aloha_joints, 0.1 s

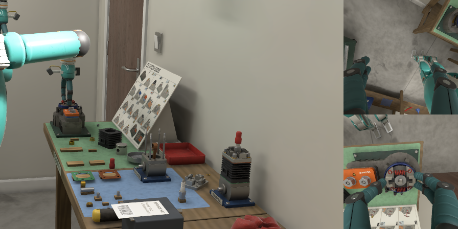R joints 102 14 -80 67 96 -84 3, 463 106 112, 2 1 -100, 35 94 2, 57, tips 0 -39 145, 12 35 146, -12 36 146. L joints 20 124 2 111 -53 91 -66, 308 407 303, 0 0 -100, 0 -100 0, 126, tips 0 75 145, 12 -74 147, -12 -74 147. Torso joints 486. Base. Camera -516 -1712 544, 63 75 -22, 77 -63 6
[0.342, 2.168, 0.030, 1.944, -0.930, 1.581, -1.147, 1.00, 0.000, 0.075, 0.145, 0.012, -0.074, 0.147, -0.012, -0.074, 0.147, 1.783, 0.249, -1.395, 1.163, 1.668, -1.464, 0.051, 0.45, 0.000, -0.039, 0.145, 0.012, 0.035, 0.146, -0.012, 0.036, 0.146, 0.486, 0.000, 0.000, 0.000]

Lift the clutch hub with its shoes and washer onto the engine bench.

[0.346, 2.168, 0.029, 1.944, -0.929, 1.582, -1.147, 1.00, 0.000, 0.075, 0.145, 0.012, -0.074, 0.147, -0.012, -0.074, 0.147, 1.784, 0.249, -1.394, 1.163, 1.668, -1.465, 0.051, 0.34, 0.000, -0.016, 0.140, 0.012, 0.017, 0.143, -0.012, 0.017, 0.143, 0.486, 0.000, 0.000, 0.000]
